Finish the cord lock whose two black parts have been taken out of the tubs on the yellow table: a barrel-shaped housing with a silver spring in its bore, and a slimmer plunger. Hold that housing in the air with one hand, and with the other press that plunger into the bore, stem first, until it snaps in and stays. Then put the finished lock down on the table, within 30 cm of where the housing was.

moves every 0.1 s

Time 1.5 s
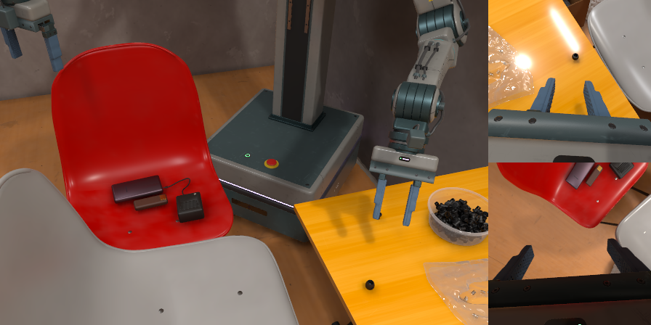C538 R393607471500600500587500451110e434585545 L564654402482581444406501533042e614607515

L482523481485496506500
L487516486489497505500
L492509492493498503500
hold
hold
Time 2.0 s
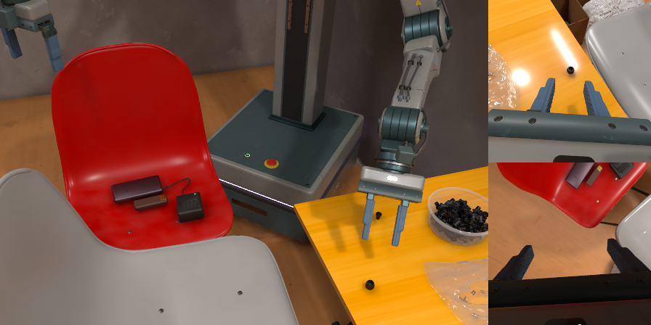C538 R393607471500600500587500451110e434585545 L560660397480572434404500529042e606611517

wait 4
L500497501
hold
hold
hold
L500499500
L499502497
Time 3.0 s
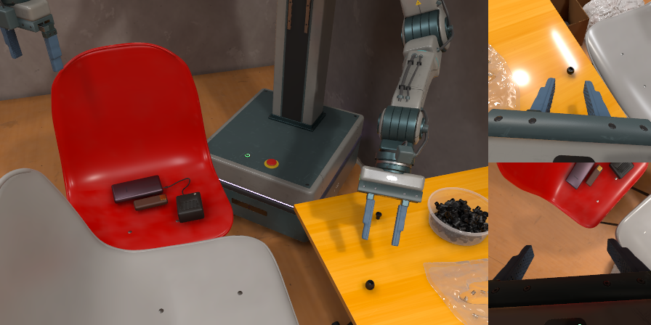C538 R393607471500600500587500451110e434585545 L560660397480572434404500529042e606611517

L497506494
L495513488
L493518484
L492522480
L491524479
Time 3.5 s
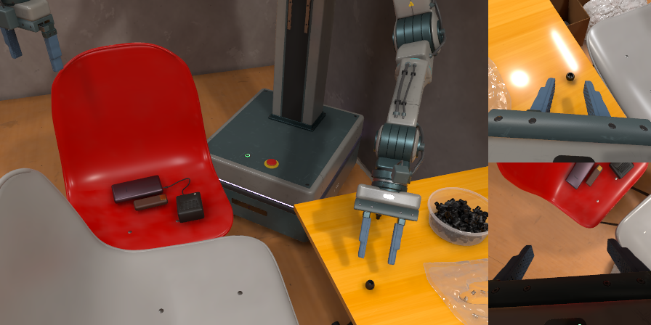C538 R393607471500600500587500451110e434585545 L558668391480572434404500529042e600610512

L492522480
L493519482
L495513487
L497508492
L499503496
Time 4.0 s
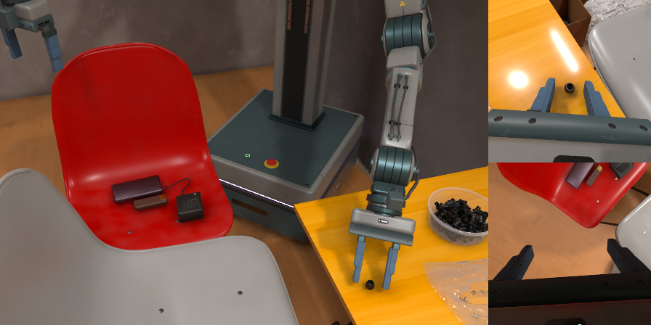C538 R393607471500600500587500451110e434585545 L556675384480572434404500529042e591608504

L499500499499501500500
hold
L500499501
L500498501500500500500
hold
L500498501500500500460
L501498501500500500460
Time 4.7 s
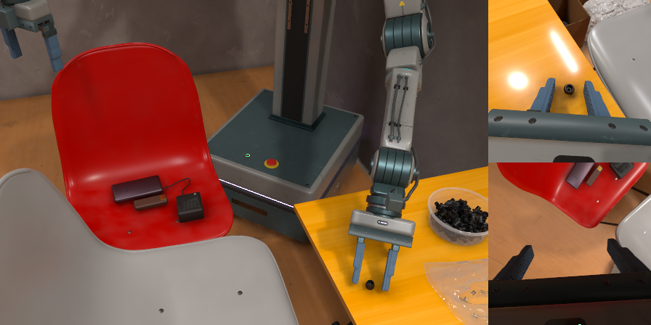C538 R393607471500600500587500451110e434585545 L555675384479572434405500530042e591608504

L501498501500500500460
hold
hold
L500499500500500500479
hold
hold
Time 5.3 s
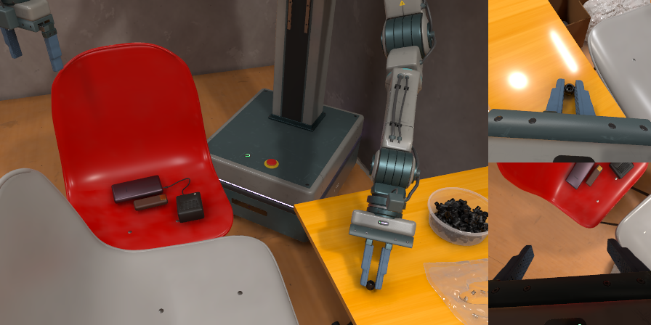C538 R393607471500600500587500451110e434585545 L556675384479572434405500530015e591608504

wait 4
R500497501 L500496501
R500491501e499491499 L500491501e498492499
R500482501e499482499 L500482501e498483499
R500472501e499474499 L500472501e498476499
R500466502e498470498 L500465501e500473500
R500468502e499471498 L500467501e499473500
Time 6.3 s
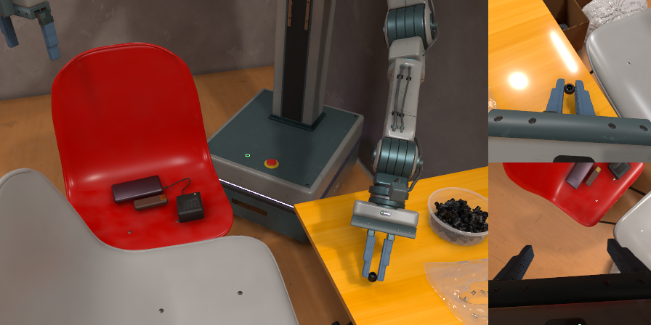C538 R393599471500600500587500451110e434578545 L556668384479572434405500530015e591601504

R500470501e499472499 L500469501e498473499
R500472501e499472499 L499471501e498473499
R500473501e499472499 L499472500e497473499
R500474501e499473500 L500474501e497473498
R500479501e500475501 L500479501e495473497
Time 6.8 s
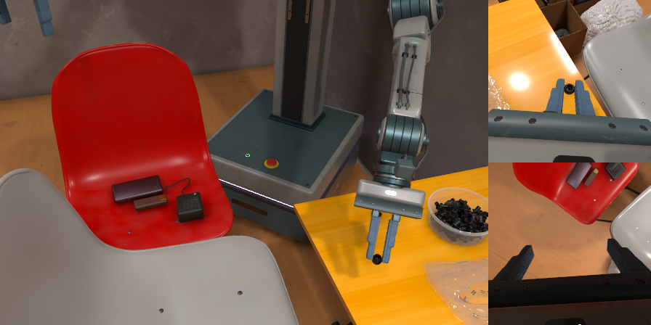C538 R393588471500600500587500451110e434567544 L556656384479572434405500530015e591590504

Re500483501 L500486501e495481497
hold
hold
hold
hold
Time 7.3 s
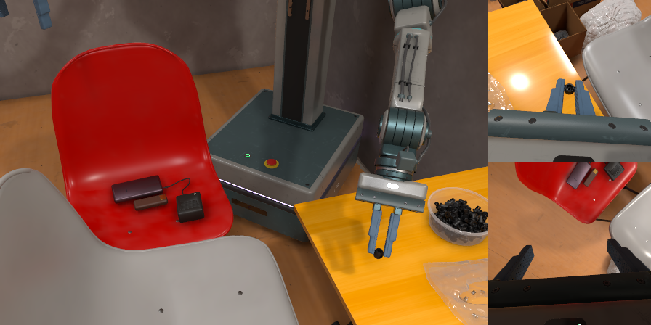C538 R393585471500600500587500451110e434563545 L555653384479572434405500530015e591586504

hold
R506501502499503498460 L496496506501500501500
R513506503498507496460 L490494513503500503500
R526514503498513491460 L481491524505500505500
R537521504497519487500 L474487533508500508500
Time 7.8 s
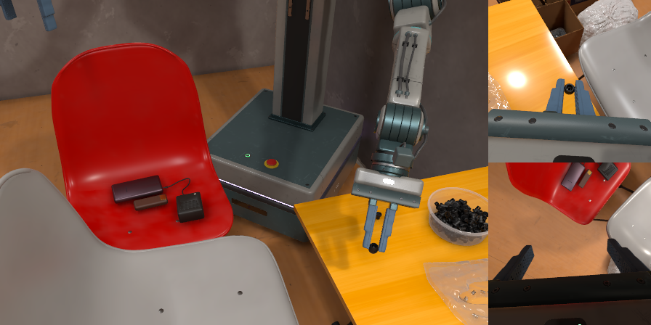C538 R397587472504600499583496445103e436565546 L553652387477573436405496530015e591587506

R549526505497525483460 L467485542510500510500
R556529507499529480460 L462483547512500512500
R560529507501531478462 L458482551513500513500
R560529507503531477500 L457481552513501513500
R559529506505531476500 L457481553513501514500
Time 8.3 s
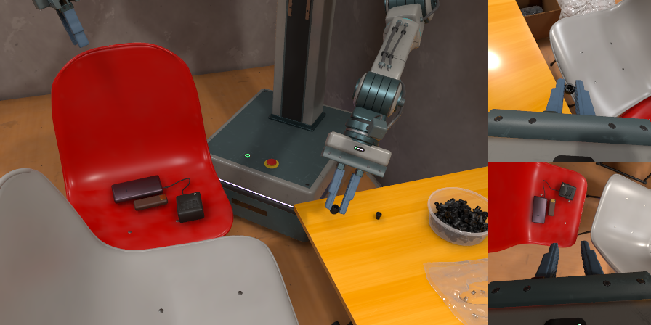C538 R419599474529595491551477417032e444576554 L537646406465578448407476527015e593592517

R558528506507531475500 L457481553513501514500
R556527506509531474500 L457481553513501514500
R555526506510530474500 L456480553513501514500
R554526506512529474500 L456480553514500513500
R553525506514527474500 L456480553514500513500
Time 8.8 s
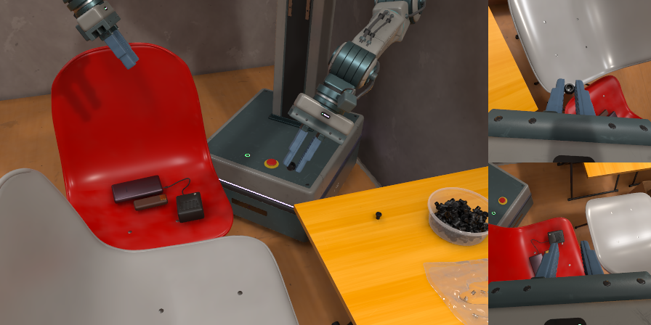C538 R441610476554583485506478403032e454585564 L521639425451578461413456522015e589596528

R552524505516526474500 L457480553514501513500
R550523505517526474500 L457480553513501514500
R549522505518525474500 L457479553513501514500
R548522505519524474500 L457479553513500514500
R544520505518521476500 L458479553513500513500
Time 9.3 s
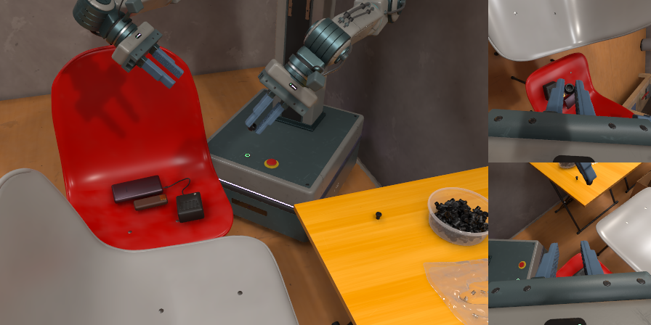C538 R462621478574563478465508407032e464591572 L502631447436573476424437512015e581599541

R539518504517518478500 L458481552513501513500
R530513504513514483500 L460483549512501512500
R521509503509510488500 L462486546511501511500
R512505502505505493500 L467492540508500508500
L471498534506500506500
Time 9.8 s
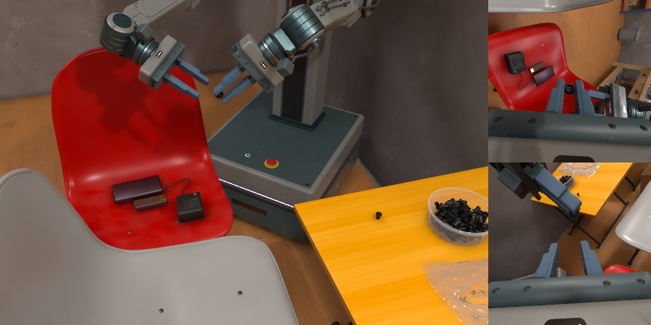C538 R476628480584547472452539421032e470593576 L484624469423563488437422499015e570600554

L477503526
L483505519
L489505513
L494503508
L497501504
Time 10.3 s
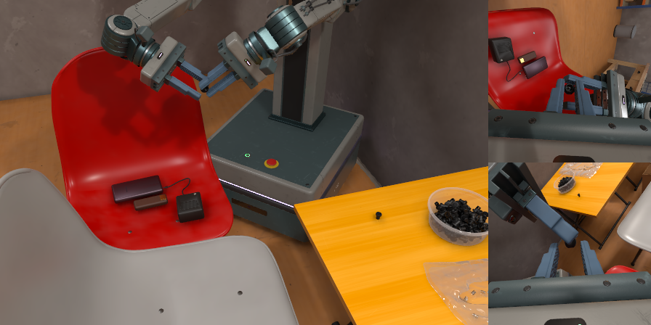C538 R477628480584546472452540422032e470593576 L476626477421561490439421497015e563599562

hold
hold
hold
hold
hold
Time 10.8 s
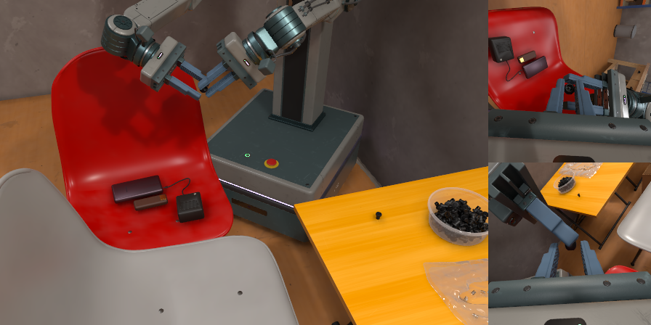C538 R477628480584546472452539422032e470593576 L476626477421561490439421497015e562599562

R501498501
hold
R501498501
hold
R500498501
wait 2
L501498502
R500499501500501500468 L501497503
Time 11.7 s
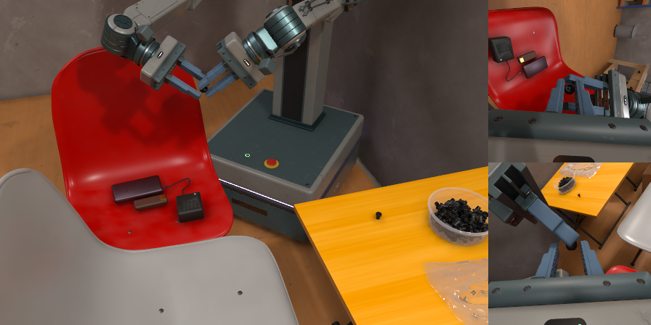C538 R477627480584546472452539422032e470593576 L476626477421561490439421497015e562599562

hold
hold
R501499501500500500500
hold
hold
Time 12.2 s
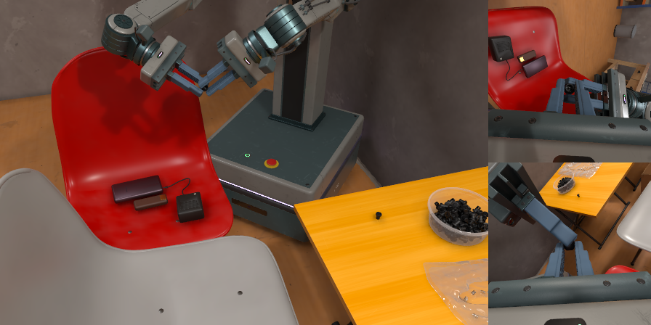C538 R477628480584546471451539422015e471593577 L476626478421561490439421497015e562599563

hold
hold
L500499501500500500521
hold
hold
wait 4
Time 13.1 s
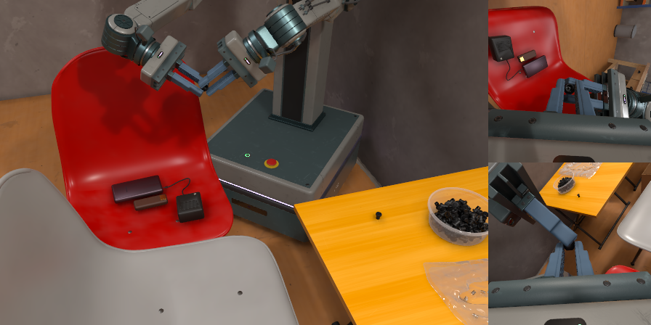C538 R477628480584546471451540422015e471593577 L476626478421561490439421497015e562599563

hold
hold
hold
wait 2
L503497498
L507495494
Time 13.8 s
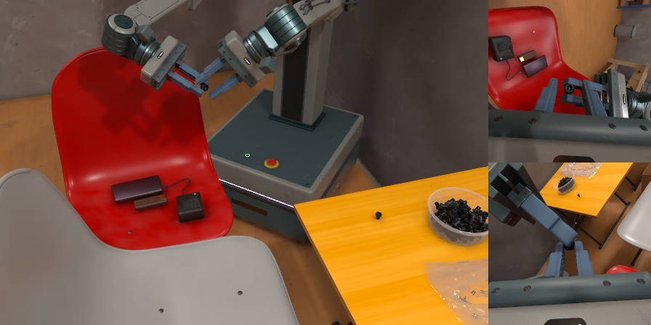C538 R477628480584546471451540422015e471593577 L476626478421561490439421497036e562599563

L514493489499500499500
L522494484497500498500
L532500480495500495500
L542507477492500492500
L550516476489499488500
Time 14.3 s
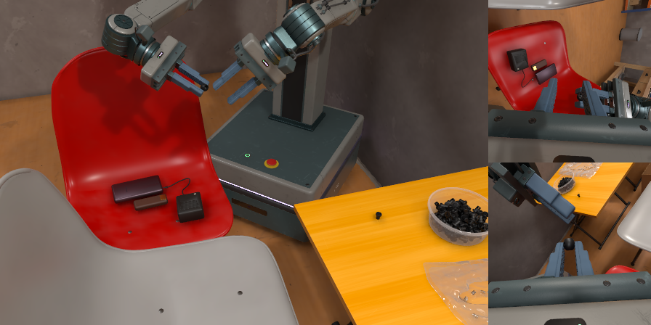C538 R477628480584546471451540422015e471593577 L488626470426565486434425502036e572600557

L556522476487499486500
L558526476486499484500
L560528476485499484500
L560528476485498484500
L560528476485498484500
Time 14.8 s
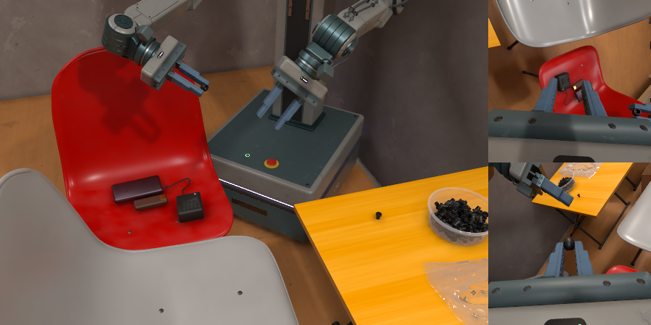C538 R477628480584546471451540422015e471593577 L513638460442576471419443514036e589599554

L559527476485498483500
L560526476485499483500
L560526476485499483500
L560526476485499484500
L560526477486498484500
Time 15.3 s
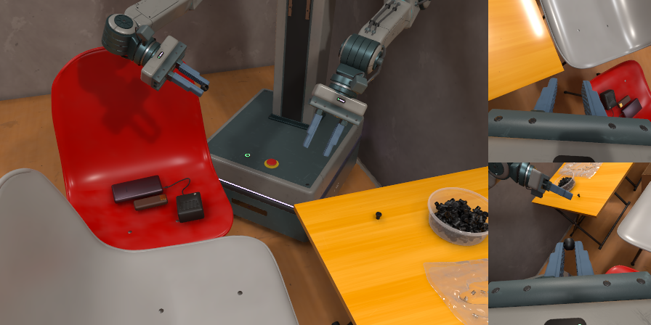C538 R477628480584546471451540422015e471593577 L539649450462580454408468522036e604597553

L559525476486498485500
L559525477487499485500
L558525477487499486500
L555523479489499488500
L549520481490499490500
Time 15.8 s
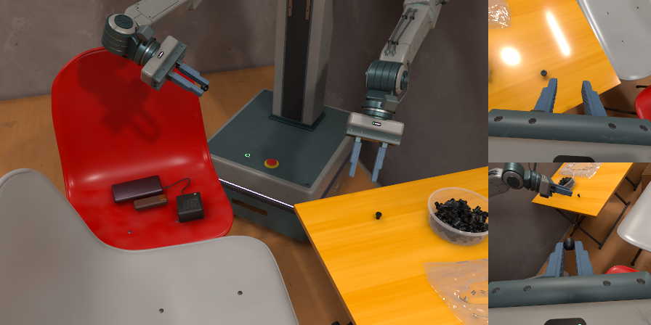C538 R477628480584546471451540422015e471593577 L563660440478576439403491524036e615593551

L538515486492499492500
L526510491494499494500
L514505495
hold
L502499500
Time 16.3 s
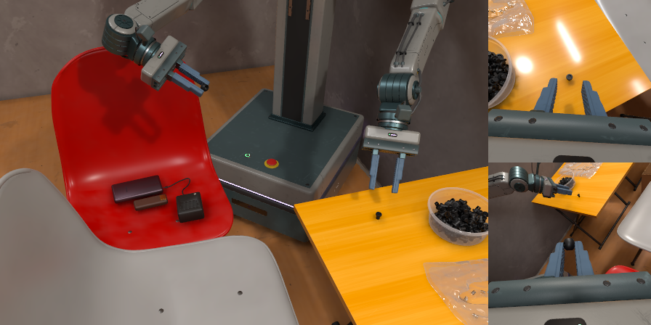C538 R477628480584546471451540422015e471593577 L572664437484574434403499524036e618592549

hold
hold
L499502498
L498506495
L496512490500500499500
L495516485
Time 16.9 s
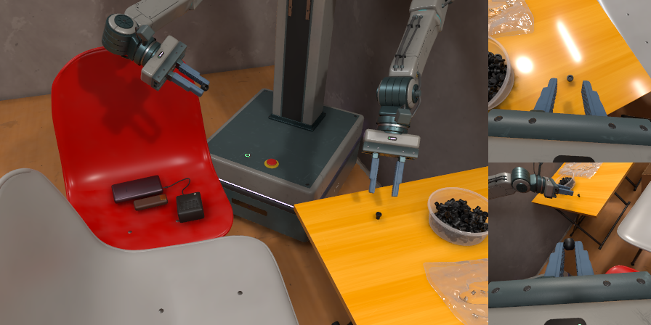C538 R477628480584546471451540422015e471593577 L572667435484574434403500523036e616592548

L494517483
L495516485
L496512489
L498508493
hold
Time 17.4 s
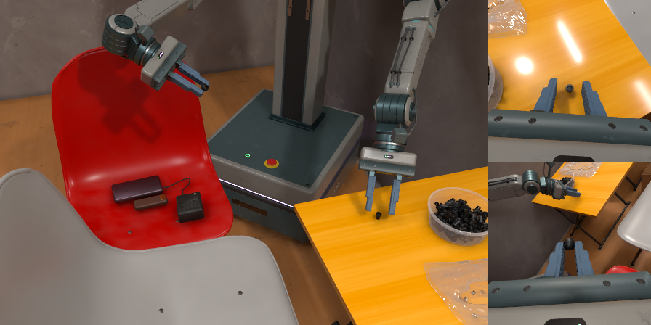C538 R477628480584546471451540422015e471593577 L570673429484574434403500523036e609594541

hold
hold
hold
L500498501500500500464
hold
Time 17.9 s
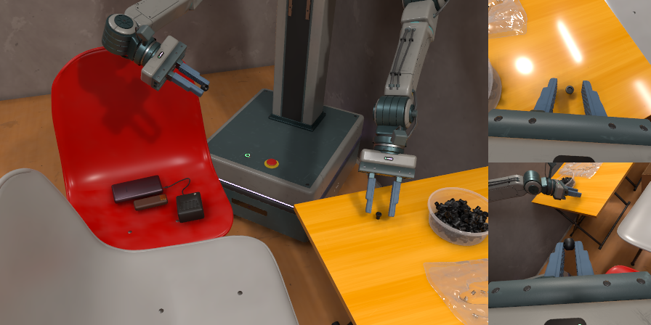C538 R477628480584546471451540422015e471593577 L570674429484574434403500523036e609594541

hold
hold
hold
hold
hold
hold
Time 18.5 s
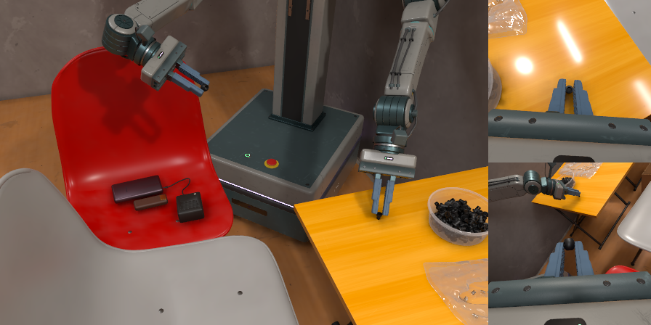C538 R477628480584546471451540422015e471593577 L570674429484574434403500523011e609594541

L500494501
L499488501
L496478502501500501500
L490470505502500502500
L480465510505500505500
